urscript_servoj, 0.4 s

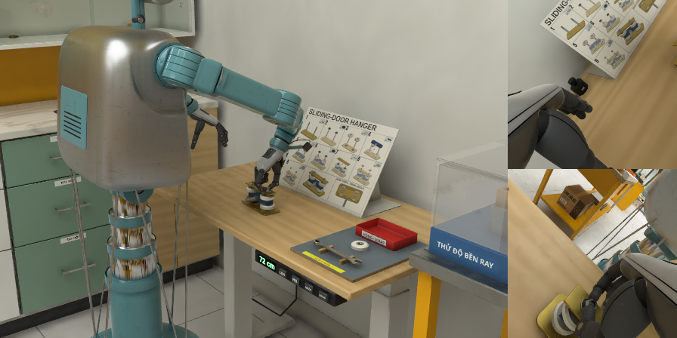R joints 72 19 -96 65 101 -93 -136, 407 -146 68, 0 1 -100, -100 -2 0, 2, tips 19 34 106, 19 58 108, 7 44 67. L joints 12 37 -23 127 27 -76 19, 418 199 143, 0 0 -100, -93 36 0, 96, tips 15 12 123, 21 -106 124, 4 -106 125. Torso joints 323. Base. Camera -779 -1623 749, 58 76 -31, 79 -61 0
servoj([1.2501, 0.3273, -1.6724, 1.1294, 1.7634, -1.6293, -2.3659]) # right
rq_move(249) # right
set_thumb([0.019, 0.034, 0.106]) # right
set_index([0.019, 0.058, 0.108]) # right
set_middle([0.007, 0.044, 0.067]) # right
servoj([0.2131, 0.6431, -0.4062, 2.2139, 0.4644, -1.3304, 0.3362]) # left
rq_move(0) # left
set_thumb([0.015, 0.012, 0.123]) # left
set_index([0.021, -0.106, 0.124]) # left
set_middle([0.004, -0.106, 0.125]) # left
set_torso([0.323])
set_base([0.000, 0.000, 0.0000])

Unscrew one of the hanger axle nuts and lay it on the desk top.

servoj([1.2876, 0.2676, -1.7507, 1.1398, 1.7072, -1.6929, -2.5399]) # right
rq_move(255) # right
set_thumb([0.018, 0.035, 0.105]) # right
set_index([0.019, 0.055, 0.107]) # right
servoj([0.2135, 0.6440, -0.4047, 2.2171, 0.4664, -1.3322, 0.3370]) # left
set_torso([0.322])
